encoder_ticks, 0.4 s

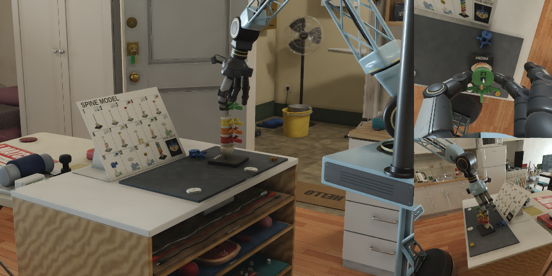R joints -31 28 -37 101 30 45 47, 768 59 239, 24 8 -97, 40 -92 2, 40, tips 0 -33 175, 30 94 176, 0 30 178, -30 95 176. Torso joints 477. Base. Camera -864 1511 638, 75 -62 -24, -64 -77 0
1693,2364,1631,3203,2389,2559,2580,40,0,-33,175,30,94,176,0,30,178,-30,95,176,477,0,0,2048

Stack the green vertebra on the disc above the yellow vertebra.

1706,2379,1647,3217,2406,2532,2562,25,0,-23,173,30,95,176,0,14,174,-30,94,176,477,0,0,2048
